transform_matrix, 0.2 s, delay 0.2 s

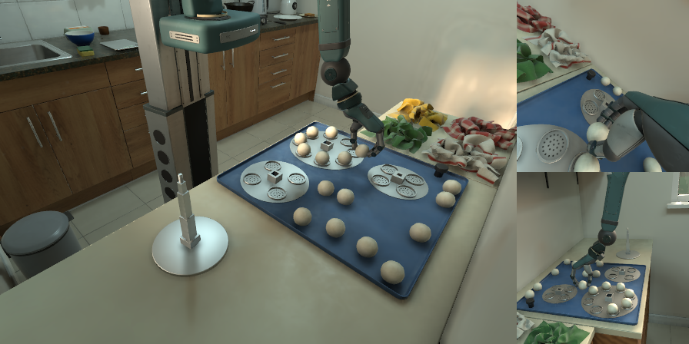R 598 14 66, 2 10 -99, 99 -15 0, 33, tips 15 22 124, 21 70 126, 4 71 125. Base. Camera 701 -770 494, -40 70 -59, 85 52 3
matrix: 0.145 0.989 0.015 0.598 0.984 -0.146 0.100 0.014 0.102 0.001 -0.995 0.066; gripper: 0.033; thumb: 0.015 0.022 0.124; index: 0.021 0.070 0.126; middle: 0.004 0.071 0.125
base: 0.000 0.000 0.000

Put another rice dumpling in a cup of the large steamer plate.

matrix: 0.058 0.998 0.004 0.569 0.993 -0.058 0.101 0.065 0.102 -0.002 -0.995 0.054; gripper: 0.018; thumb: 0.015 0.025 0.124; index: 0.021 0.068 0.125; middle: 0.004 0.070 0.125
